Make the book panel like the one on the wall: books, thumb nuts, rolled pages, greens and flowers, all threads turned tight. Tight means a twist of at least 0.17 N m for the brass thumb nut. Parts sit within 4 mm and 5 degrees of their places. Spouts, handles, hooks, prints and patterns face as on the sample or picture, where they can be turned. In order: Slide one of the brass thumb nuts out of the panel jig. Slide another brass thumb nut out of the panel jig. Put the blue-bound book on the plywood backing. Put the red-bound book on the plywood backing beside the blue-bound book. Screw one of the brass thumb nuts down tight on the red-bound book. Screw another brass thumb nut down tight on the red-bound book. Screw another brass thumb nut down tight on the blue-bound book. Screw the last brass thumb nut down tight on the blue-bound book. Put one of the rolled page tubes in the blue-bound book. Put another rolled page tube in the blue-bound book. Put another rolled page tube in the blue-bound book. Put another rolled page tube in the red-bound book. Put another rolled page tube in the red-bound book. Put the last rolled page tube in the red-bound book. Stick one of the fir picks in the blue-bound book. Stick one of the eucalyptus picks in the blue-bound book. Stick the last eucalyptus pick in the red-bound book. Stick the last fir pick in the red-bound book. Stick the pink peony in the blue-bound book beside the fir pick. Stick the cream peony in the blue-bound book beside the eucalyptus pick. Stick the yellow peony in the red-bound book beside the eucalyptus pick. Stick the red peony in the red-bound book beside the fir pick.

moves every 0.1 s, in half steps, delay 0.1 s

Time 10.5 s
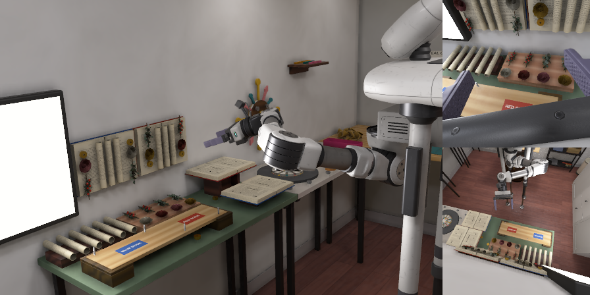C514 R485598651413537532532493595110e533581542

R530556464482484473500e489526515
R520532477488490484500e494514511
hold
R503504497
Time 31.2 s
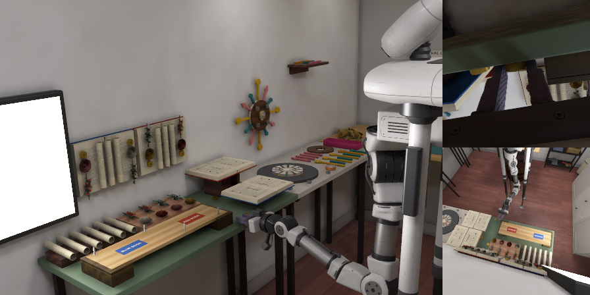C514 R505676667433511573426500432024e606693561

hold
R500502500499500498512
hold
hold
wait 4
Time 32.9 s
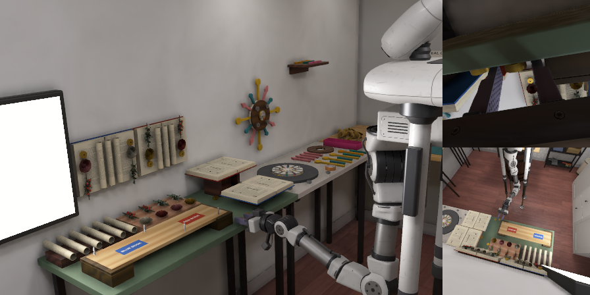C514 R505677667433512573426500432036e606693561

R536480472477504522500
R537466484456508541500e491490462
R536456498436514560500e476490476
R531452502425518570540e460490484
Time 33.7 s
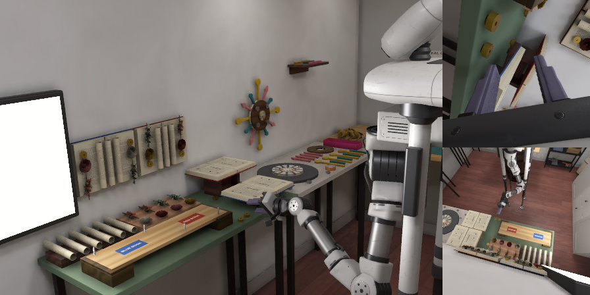C514 R518663665433523570450416479050e596688550

R513478518415528567540e402464497
R511480519415530567538
R513480518417534566500
R513482518417536563500
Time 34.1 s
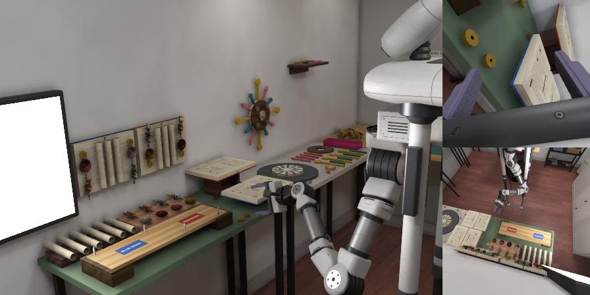C514 R521659669433533566501411546103e569677549

R510482518416538562500
R513478521415540560500e366378528
R520468533418542558500e375368554
R533456551422542554500
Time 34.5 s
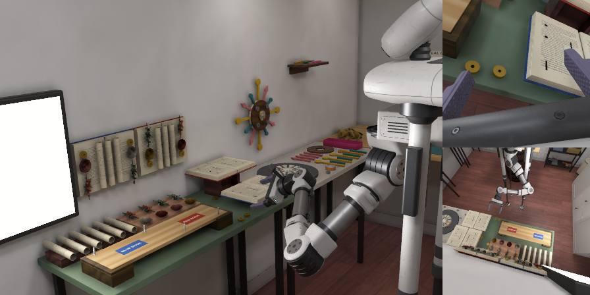C514 R524655673434542562542453577110e548660551

R547438570439532542500
R560426585458522525500
R565420594478510511500
R567420596
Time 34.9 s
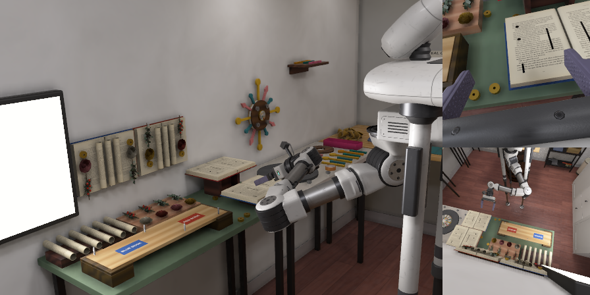C514 R534643688435549558565497576110e530636573

R565420594
R563424588
R551438572
R536458551
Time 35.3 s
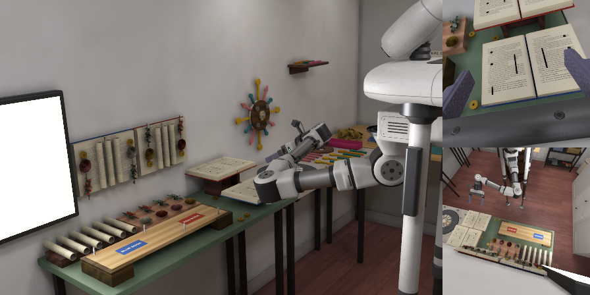C514 R547628706435550557565499576110e531625602

R518478527
hold
hold
hold
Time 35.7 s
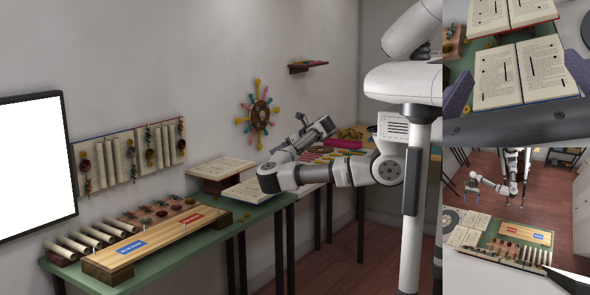C514 R550624711435550557565498576110e533621612

hold
R499520498490510513460
R499542496481518533460
R498566491469528553460
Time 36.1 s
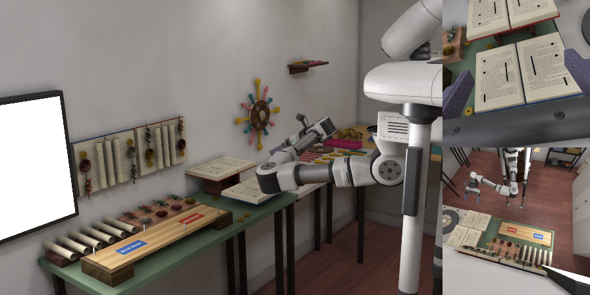C514 R550626711434548558568505573110e533621611

R499580490462532567500
R498590489456532575460
R498590489453530577460
R498588489452526579471
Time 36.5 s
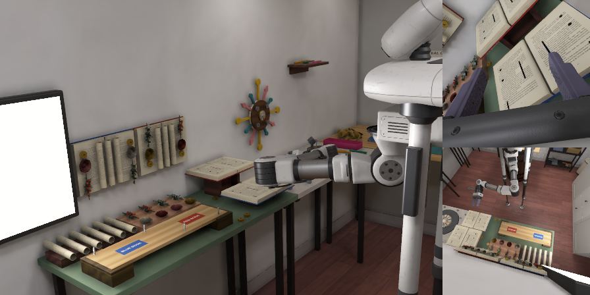C514 R550642709428531562567555550068e530614608

R500588487452520579500
R502588490452516579500
R502584490453510577500
R501568492463506564500
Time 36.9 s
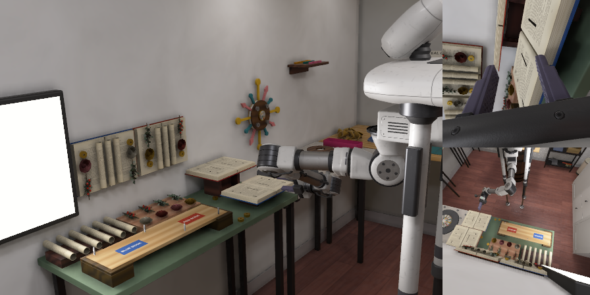C514 R551660707425511565529594517046e534607617

R502550493473502545500
R502528496484500524500
hold
hold
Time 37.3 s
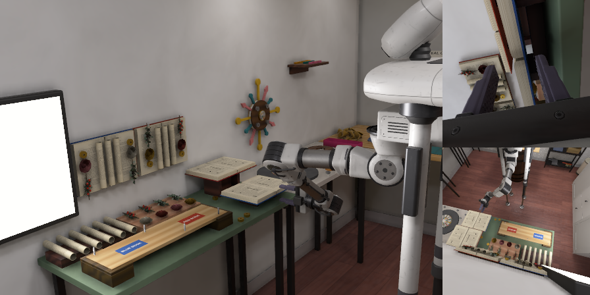C514 R551669705425501566501600500046e540608627

hold
R489504509
R479506518500500497500
R468506525
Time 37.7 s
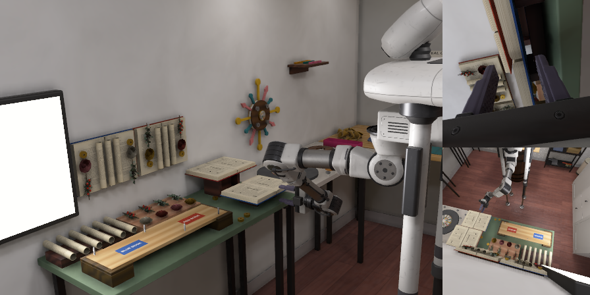C514 R550670707424501565502600500046e540608628

R470502526499500498500
R471500525
R476500521
R484500512
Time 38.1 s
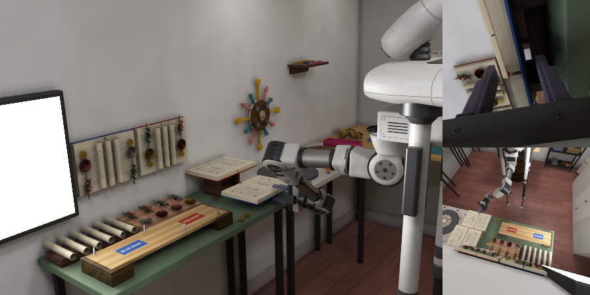C514 R544670712424502565502600500046e540608627

R494500505
hold
R500500500500500500460
R500500500500500500460
R500500500500500500460
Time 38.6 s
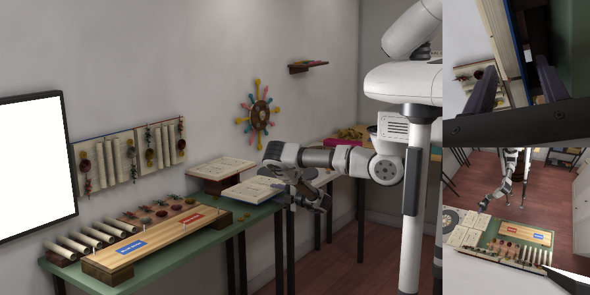C514 R542670713424502565502600500046e540608627

R500500500500500500460
R500500500500500500469
hold
R500498500
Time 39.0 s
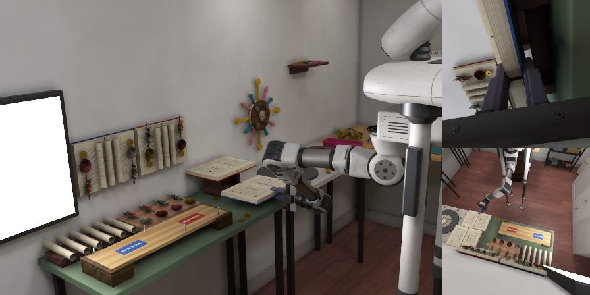C514 R542670713424502565502600500018e540608627

R500484500
R500468500
R500468500
R500480500
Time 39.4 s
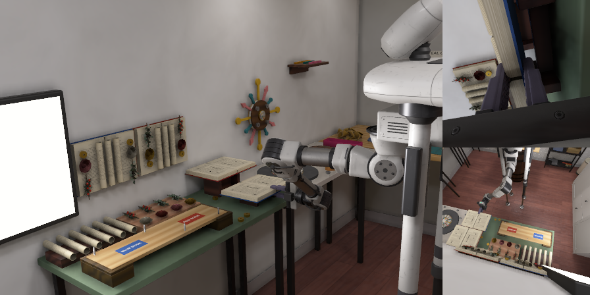C514 R542667713424504565504600498018e539605626

R500492500
R500494500
R500494500504500505500
hold
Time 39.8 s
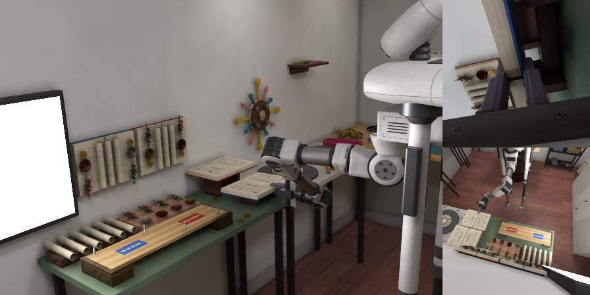C514 R542666713424503565503600499018e539604626

hold
R508480482
R519460460
R525438434504500505500
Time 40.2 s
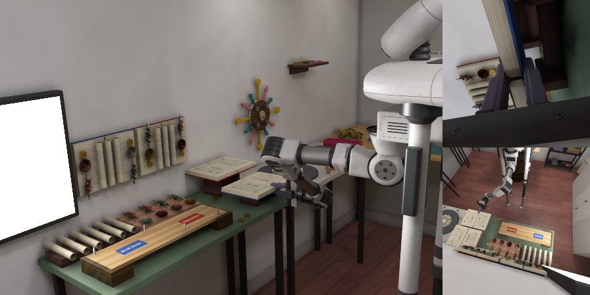C514 R543664711424503565503600499018e539603626

R519432418
R489444404
R455466399e461456412
R427486397e454482382
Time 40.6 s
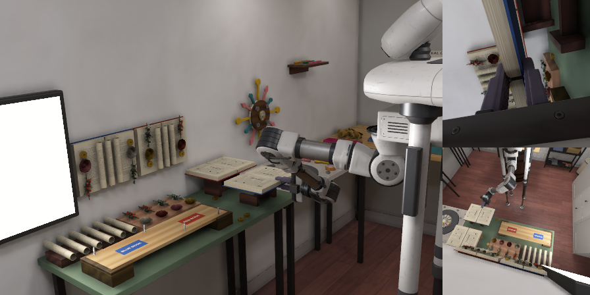C514 R545653694425502566502600500018e535594617

R418496402e453504359
R415498404e463508353
R417498403e476500349
R417498403501496502500e491492357
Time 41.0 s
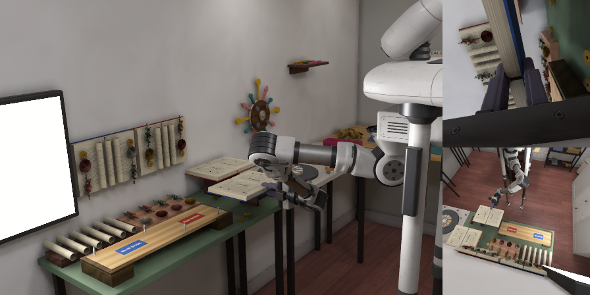C514 R529652675425501566502600500018e526592591

R418496404e502488358
R418498404e514496354
R418500404e526508349
R418500404e536508355
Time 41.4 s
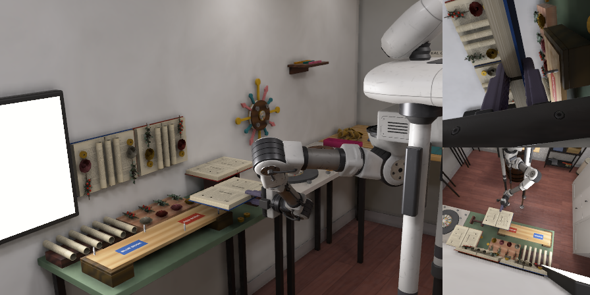C514 R512652656425502566502600500018e526589562

R416496406e547510365
R418496404e553508378
R418496404e556514391
R419498406e560522398
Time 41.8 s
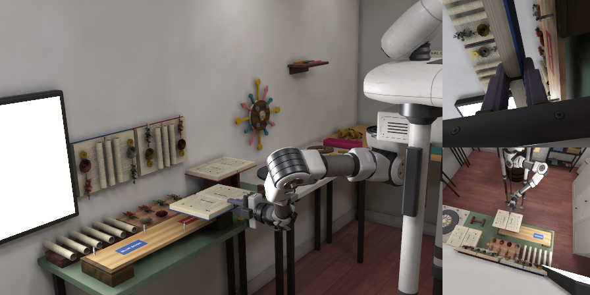C514 R495652637425501566502600500018e535590534

R418498407e559520409
R416496406e550508433
R419496406e542500451
R418496407e545520448
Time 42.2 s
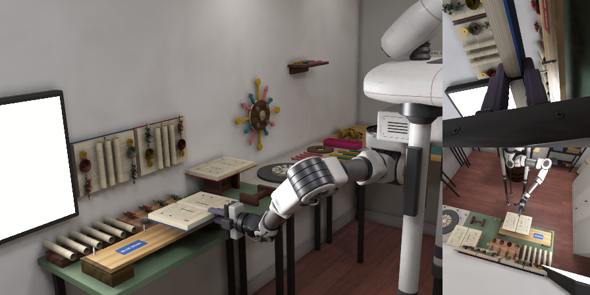C514 R479652618424502566502600500018e547592517

R418498407e540532455
R418496404504498505500e532526464
R418496407e515510484
R414496413e500506500
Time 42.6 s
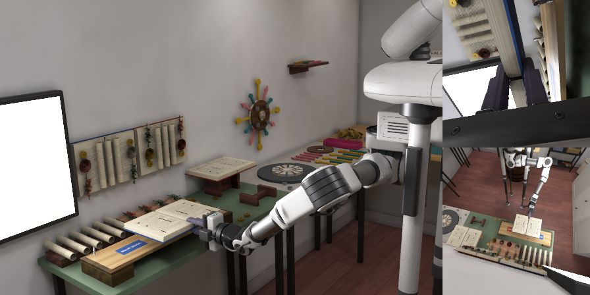C514 R462652599424501565501600500018e554595509

R408500424e485512513
R397504451e471530525
R393508476e459546538
R405512494e457546542
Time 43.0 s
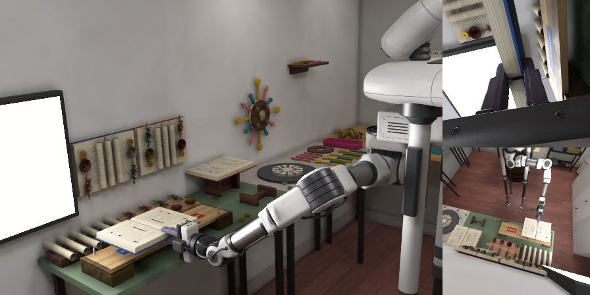C514 R443654585424501565501600500018e551597511

R428508502e464532538
R461498504e477514525
Re492510509
hold
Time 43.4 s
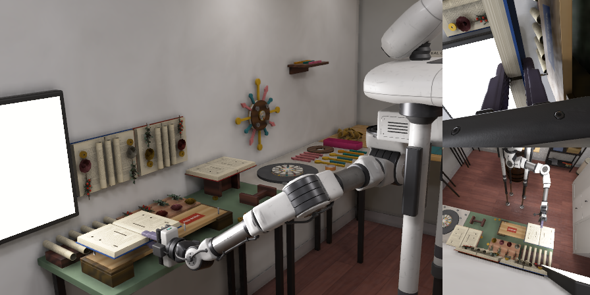C514 R430656585423501564501600500018e544603519

hold
hold
R501496502503502503500
R501498502
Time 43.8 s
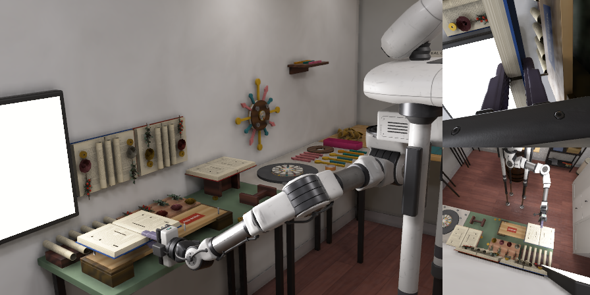C514 R430656585423501564501600500018e544603519

R500510500
R501522502e503534497
R501524502e509542492
R502518499504500505500e509534495
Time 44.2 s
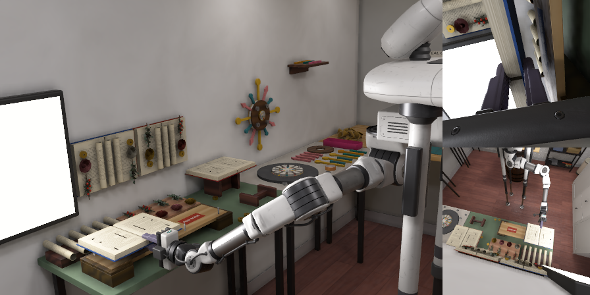C514 R430659585424501565501600500018e544605520

R500512497e504526499
R500512500e500520503
R500510500e501512502
R500498500e503502500
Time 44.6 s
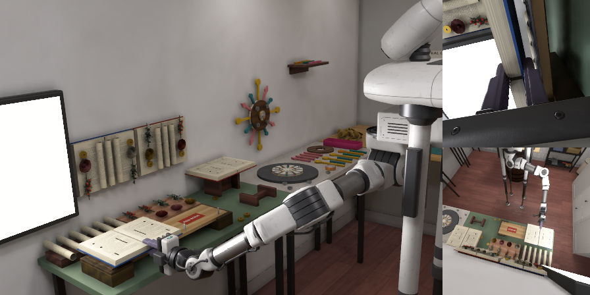C514 R430663585424500565501600501018e544611519

Re503502497
hold
hold
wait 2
R500494500
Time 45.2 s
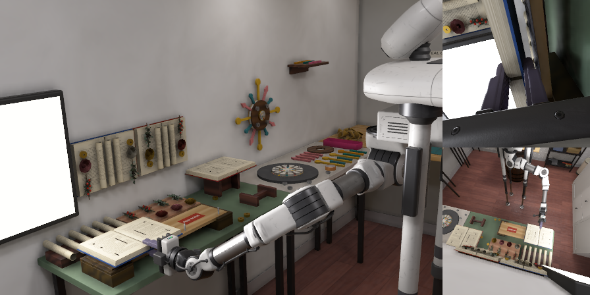C514 R430663585424500565501600501018e544611519

hold
hold
hold
R500506500
R500516500
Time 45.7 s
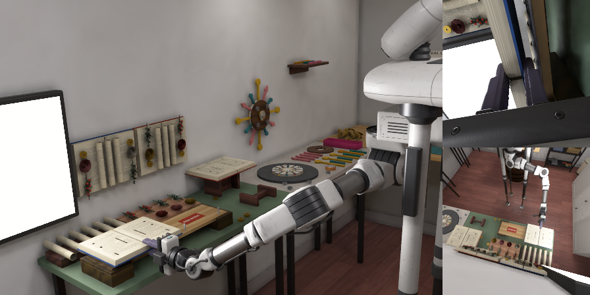C514 R430662585424500565500600501018e544610519

R503522500
R501520502500500500519
R500512500
R500504500
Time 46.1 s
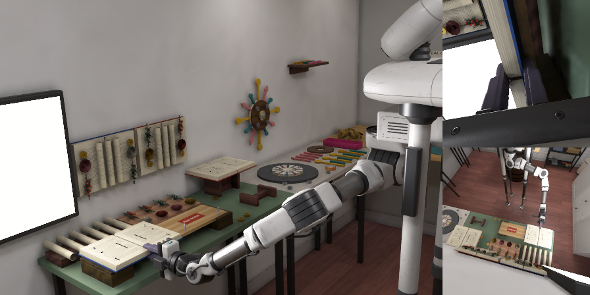C514 R430667585424501565501600500018e544613520

hold
hold
hold
hold
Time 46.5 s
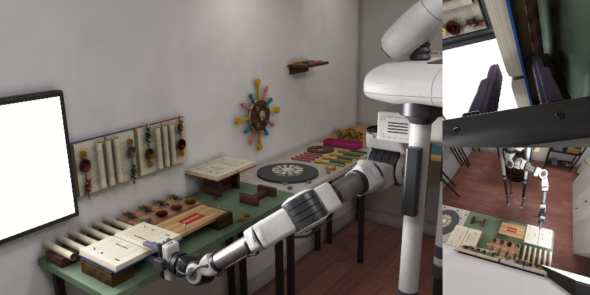C514 R430667585424500565500600501037e543614521

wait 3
R500502500
R500504500
hold
hold
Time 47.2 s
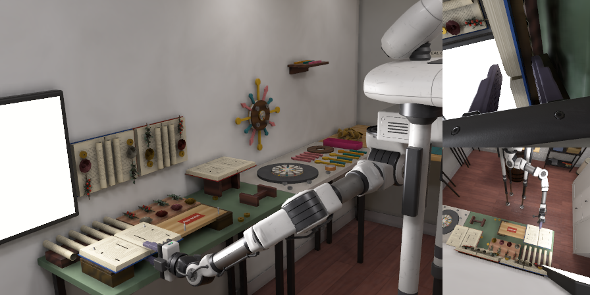C514 R430667585424500565500600501037e543614521

hold
R518500484
R539500466500500500540
R562498447500500500540
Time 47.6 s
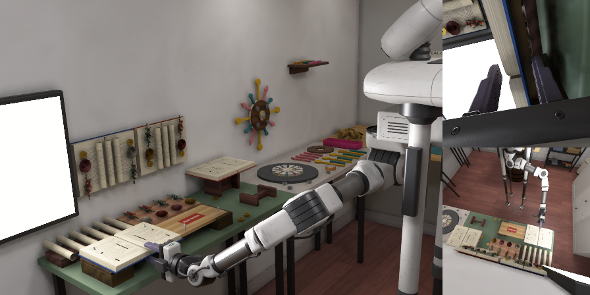C514 R433668583424500565500600501037e544614520

R578498441500500500540
R594500432500500500540
R606500430500502500540e598492421
R616498435500502500540e608494423
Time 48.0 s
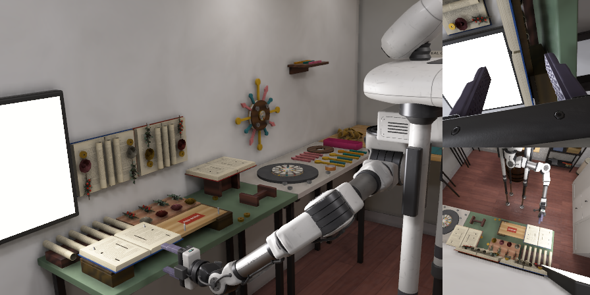C514 R449667571423500564500600500074e556610508

R621498451502500499528e603488435
R616498497e584492454
R607498548e572512467
R587498592502502499500
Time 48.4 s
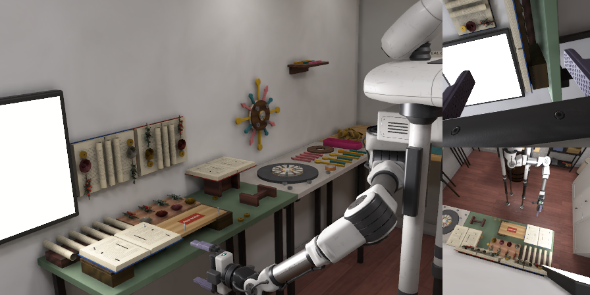C514 R474666567423500564501600501109e579609493

R567498614
R554496625
R553498626502500499500e513586512
R553496623502500499500e491572521
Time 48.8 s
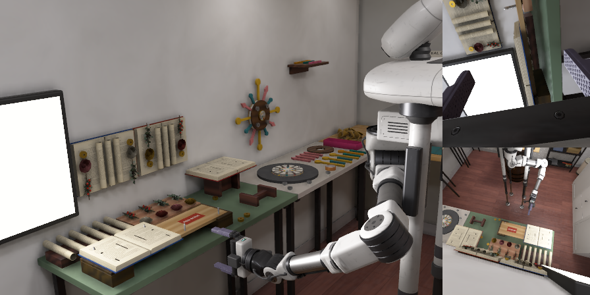C514 R485666588424500565501600501109e584620492

R553498626e464552528
R552498624e438530535
R553498623500500497500e413510546
R552498622
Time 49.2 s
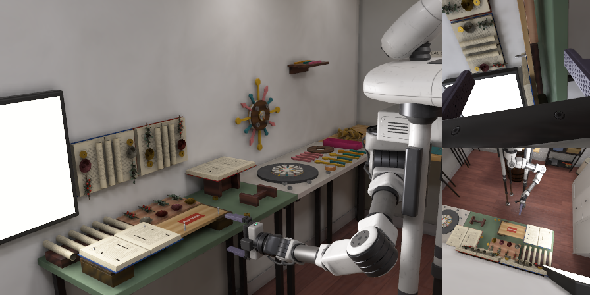C514 R496665613424500565502600503109e578631497

R553498623500500497500
R553492623503500495500
R552482622506500489500e404518593
R549468619513500478500e391490607
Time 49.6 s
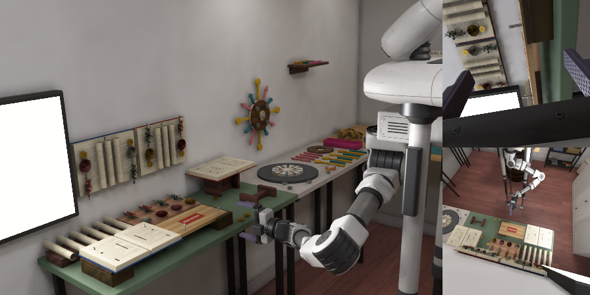C514 R507663638424501565505600505109e561636511

R547454616518498469500e383460622
R543440608526496459500e404464619
R543428603529494451500e423466619
R544424600532492446500e446494615
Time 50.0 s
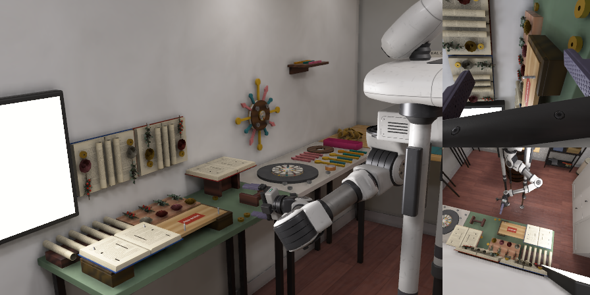C514 R516654660424509565528594519109e540632533

R544422600532490446500
R544424600534488444500
R542420598532486446500
R542420598532484446500
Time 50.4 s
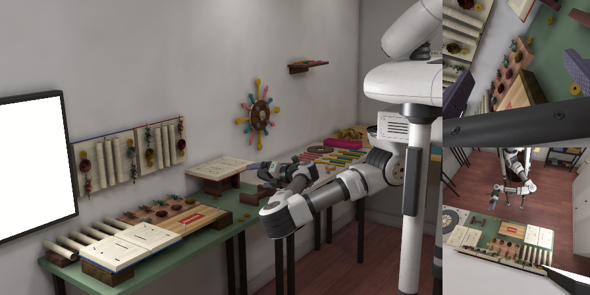C514 R524638680427524564559570541109e531634558

R542420598531480447500
R535422602531478450500
R520424606528478452500
R496434612526480459500
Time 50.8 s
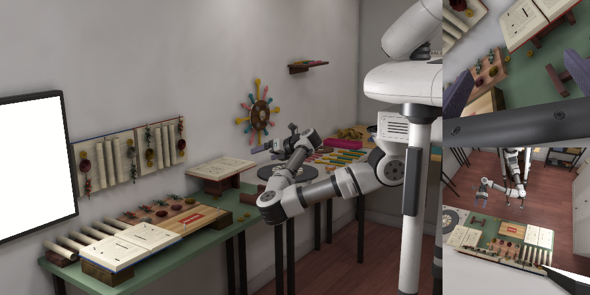C514 R531623700430538560571534561109e532637589

R472444614521484466500
R447458614516488476500
R432466611513490481500e525464578
R424474605510492487500e529466573
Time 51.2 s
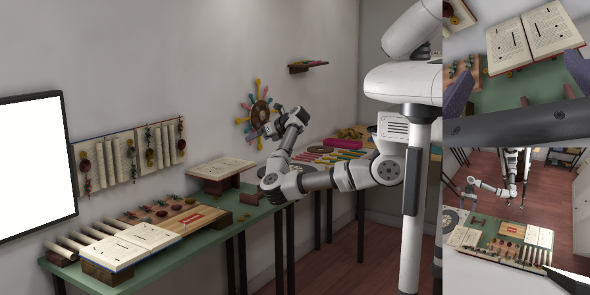C514 R525613722433547558569509572109e536631613

R426476598509492489500
R439480579509494492500
R456484556506496495500
R474490528
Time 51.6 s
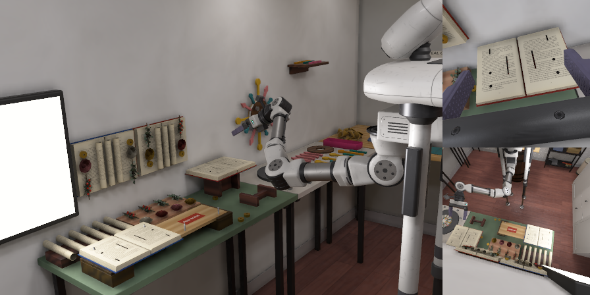C514 R511609741435551557565498576109e543621629

hold
hold
hold
hold
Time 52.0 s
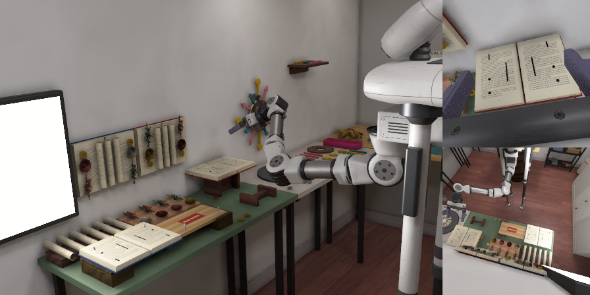C514 R510609742435550557565499576109e543620630

hold
R499520498492508515460
R499542496482518534460
R498570494470528554460
R499584493462534567500
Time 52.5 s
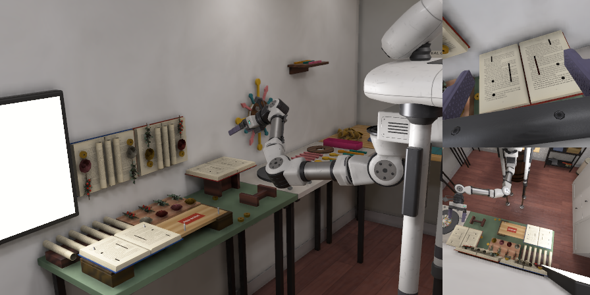C514 R510612742433546558569510572109e542623627

R501592492456532575460
R502594490453530577464
R502592490452524579500
R502592490452520579500e485488476
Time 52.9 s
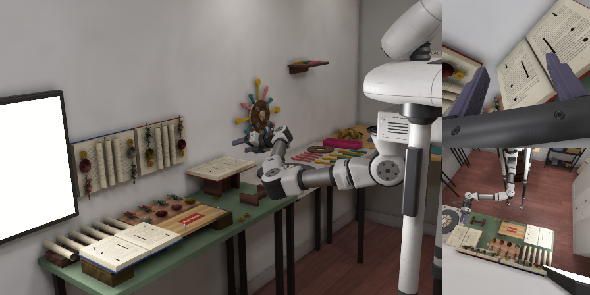C514 R510629741427528562564562547069e538629617

R502590490453516580500e488472492
R499584490453512577500e494464508
R501570492461506562500e502464524
R500548494473502545500e505476522
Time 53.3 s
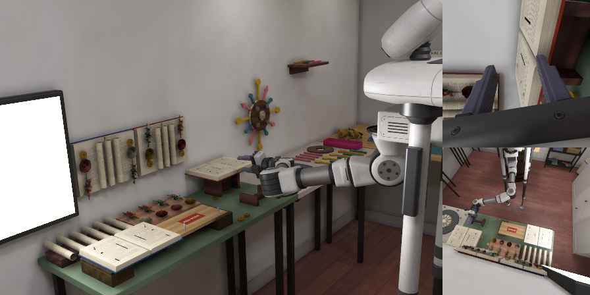C514 R511648739425508565522597514048e535625615

R499526496487500525500e506490516
Re504502507
R500500500498500501500
hold
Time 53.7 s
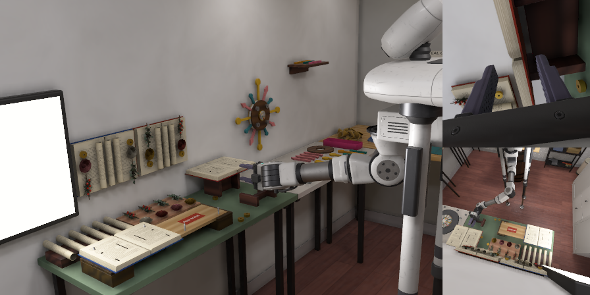C514 R511655738424500565501600501048e536622618

hold
R491502511
R482502518500500497500
R474502525
